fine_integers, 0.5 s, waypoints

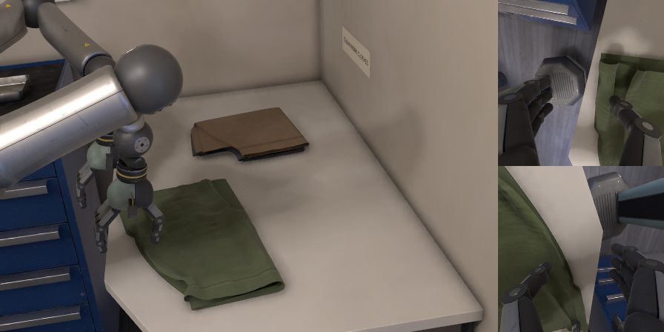R 380 -16 67, -19 6 -98, -96 17 20, 90, tips 0 -54 145, 23 53 147, 0 53 147, -23 53 147. L 389 206 53, -20 6 -98, 96 -18 -21, 90, tips 0 54 145, 23 -53 147, 0 -53 147, -23 -53 147. Base. Camera 170 -1148 815, 36 81 -47, 90 -44 -8
38005,-1585,6680,19373,-23223,-2613,8971,0,-5445,14519,2303,5283,14677,0,5297,14681,-2303,5290,14675,38895,20639,5340,-22815,-18881,1663,8953,0,5415,14502,2303,-5290,14690,0,-5307,14698,-2303,-5283,14712,0,0,0

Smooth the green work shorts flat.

42461,684,8680,19394,-23260,-2539,9029,0,-5511,14511,2303,5319,14674,0,5333,14678,-2303,5326,14672,37651,19468,5340,-22820,-18910,1596,8923,0,5424,14536,2303,-5327,14687,0,-5344,14695,-2303,-5320,14709,-24,-14,3
